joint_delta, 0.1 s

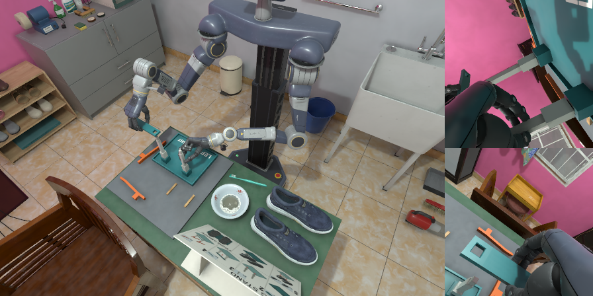R joints 35 49 -26 103 25 -107 7, 524 -290 283, 0 0 -100, 100 -4 0, 27, tips 15 25 124, 23 67 125, 6 67 125, -10 43 56, -22 42 51. L joints 26 18 -82 89 -37 -18 -25, 507 -113 137, 97 -7 -21, 6 100 -3, 9, tips 15 -33 124, 25 -56 126, 6 -57 125, -10 -43 56, -22 -42 51. Torso joints 681. Base. Camera 908 411 1039, -48 -36 -80, -55 84 -5

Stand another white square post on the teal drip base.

R485485476520485501533485t501516496i499493498m499491497r500500500l501499500 L506493497499495504498491t501500500i500500501m500501500r500500500l500500500 T501 B500500500
